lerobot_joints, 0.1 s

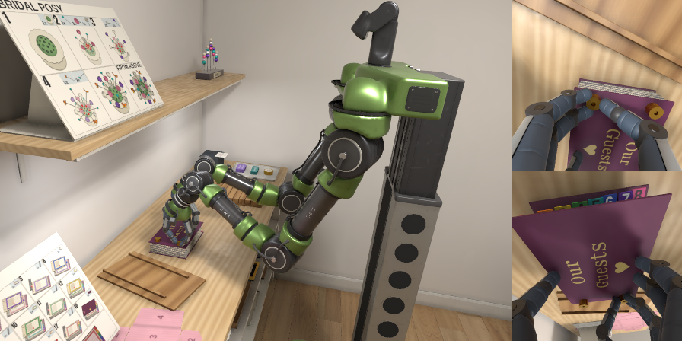R joints -10 20 93 11 -71 -159, 634 -46 64, -2 41 -91, -100 3 4, 92, tips 0 -55 146, 12 55 146, -12 53 147. L joints -21 18 99 -16 -81 -158, 595 56 62, 0 0 -100, 100 7 0, 7, tips 0 12 145, 12 -14 146, -12 -11 146. Torso joints 564. Base. Camera 155 1094 760, 17 -92 -36, -98 -20 6
{"right_j1.pos": -9.9, "right_j2.pos": 20.4, "right_j3.pos": 93.3, "right_j4.pos": 11.4, "right_j5.pos": -71.4, "right_j6.pos": -158.8, "right_grip.pos": 73, "right_thumb_x.pos": 0.0, "right_thumb_y.pos": -55.2, "right_thumb_z.pos": 145.9, "right_index_x.pos": 11.5, "right_index_y.pos": 55.0, "right_index_z.pos": 146.1, "right_middle_x.pos": -11.5, "right_middle_y.pos": 53.2, "right_middle_z.pos": 146.9, "left_j1.pos": -21.1, "left_j2.pos": 18.3, "left_j3.pos": 99.1, "left_j4.pos": -16.2, "left_j5.pos": -80.7, "left_j6.pos": -157.5, "left_grip.pos": 6, "left_thumb_x.pos": 0.0, "left_thumb_y.pos": 11.6, "left_thumb_z.pos": 144.6, "left_index_x.pos": 11.5, "left_index_y.pos": -14.4, "left_index_z.pos": 146.5, "left_middle_x.pos": -11.5, "left_middle_y.pos": -10.8, "left_middle_z.pos": 146.1, "t1.pos": 563.7, "forward.pos": 0.0, "left.pos": 0.0, "turn_left.pos": 0.0}

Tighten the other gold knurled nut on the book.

{"right_j1.pos": -9.9, "right_j2.pos": 20.4, "right_j3.pos": 92.5, "right_j4.pos": 11.4, "right_j5.pos": -71.3, "right_j6.pos": -159.0, "right_grip.pos": 72, "right_thumb_x.pos": 0.0, "right_thumb_y.pos": -53.6, "right_thumb_z.pos": 145.8, "right_index_x.pos": 11.5, "right_index_y.pos": 54.0, "right_index_z.pos": 146.5, "right_middle_x.pos": -11.5, "right_middle_y.pos": 53.0, "right_middle_z.pos": 146.9, "left_j1.pos": -21.0, "left_j2.pos": 18.4, "left_j3.pos": 98.9, "left_j4.pos": -16.2, "left_j5.pos": -80.6, "left_j6.pos": -157.5, "left_grip.pos": 0, "left_thumb_x.pos": 0.0, "left_thumb_y.pos": 11.2, "left_thumb_z.pos": 144.1, "left_index_x.pos": 11.5, "left_index_y.pos": -13.9, "left_index_z.pos": 146.0, "left_middle_x.pos": -11.5, "left_middle_y.pos": -10.9, "left_middle_z.pos": 145.6, "t1.pos": 563.3, "forward.pos": 0.0, "left.pos": -0.1, "turn_left.pos": 0.0}
